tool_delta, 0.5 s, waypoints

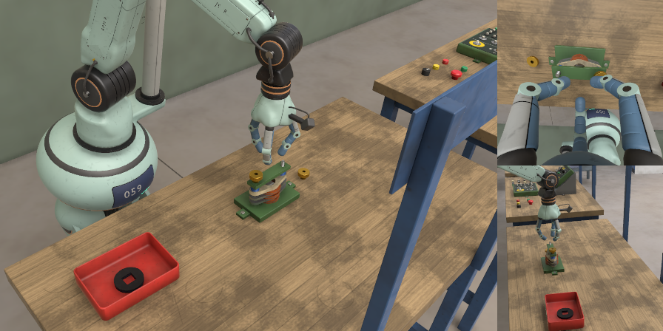R 78 644 880, 1 100 0, -96 0 -29, 36, tips 0 -26 146, 23 13 146, -22 13 146. Base. Camera 791, 3 61 79, 100 -5 0

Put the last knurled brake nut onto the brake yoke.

R463427504501500379501t500500500i499500500m500500500 B500500500
